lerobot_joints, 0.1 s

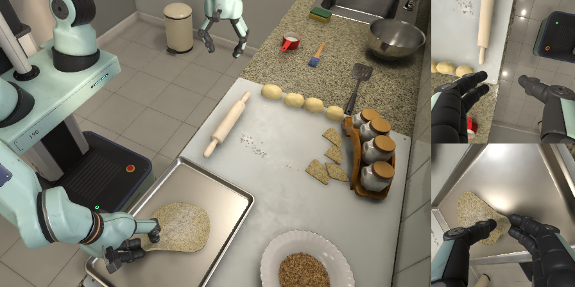R joints 7 41 -10 80 0 53 90, 730 -306 33, 26 33 -91, -56 -71 -42, 24, tips 0 -25 177, 15 22 178, -15 22 178. L joints 8 25 12 86 -50 81 4, 626 310 180, 7 0 -100, -96 -26 -7, 62, tips 0 43 176, 15 -41 178, -15 -41 178. Torso joints 502. Camera 983 -450 735, -27 56 -78, 88 47 2
{"right_j1.pos": 6.7, "right_j2.pos": 40.9, "right_j3.pos": -9.9, "right_j4.pos": 80.4, "right_j5.pos": -0.2, "right_j6.pos": 52.8, "right_j7.pos": 89.6, "right_grip.pos": 16, "right_thumb_x.pos": 0.0, "right_thumb_y.pos": -24.9, "right_thumb_z.pos": 176.5, "right_index_x.pos": 15.2, "right_index_y.pos": 21.9, "right_index_z.pos": 178.1, "right_middle_x.pos": -15.2, "right_middle_y.pos": 22.3, "right_middle_z.pos": 178.0, "left_j1.pos": 8.0, "left_j2.pos": 24.7, "left_j3.pos": 12.0, "left_j4.pos": 86.1, "left_j5.pos": -50.4, "left_j6.pos": 81.3, "left_j7.pos": 3.6, "left_grip.pos": 40, "left_thumb_x.pos": 0.0, "left_thumb_y.pos": 42.7, "left_thumb_z.pos": 176.0, "left_index_x.pos": 15.2, "left_index_y.pos": -41.3, "left_index_z.pos": 178.0, "left_middle_x.pos": -15.2, "left_middle_y.pos": -41.3, "left_middle_z.pos": 178.0, "t1.pos": 502.1}

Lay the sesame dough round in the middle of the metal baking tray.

{"right_j1.pos": 3.4, "right_j2.pos": 41.7, "right_j3.pos": -13.2, "right_j4.pos": 78.8, "right_j5.pos": -4.2, "right_j6.pos": 55.8, "right_j7.pos": 92.5, "right_grip.pos": 18, "right_thumb_x.pos": 0.0, "right_thumb_y.pos": -25.0, "right_thumb_z.pos": 176.5, "right_index_x.pos": 15.2, "right_index_y.pos": 24.1, "right_index_z.pos": 178.3, "right_middle_x.pos": -15.2, "right_middle_y.pos": 24.3, "right_middle_z.pos": 178.1, "left_j1.pos": 8.0, "left_j2.pos": 24.7, "left_j3.pos": 12.0, "left_j4.pos": 86.1, "left_j5.pos": -50.4, "left_j6.pos": 81.3, "left_j7.pos": 3.6, "left_grip.pos": 41, "left_thumb_x.pos": 0.0, "left_thumb_y.pos": 43.0, "left_thumb_z.pos": 176.1, "left_index_x.pos": 15.2, "left_index_y.pos": -41.3, "left_index_z.pos": 178.0, "left_middle_x.pos": -15.2, "left_middle_y.pos": -41.7, "left_middle_z.pos": 178.0, "t1.pos": 502.0}
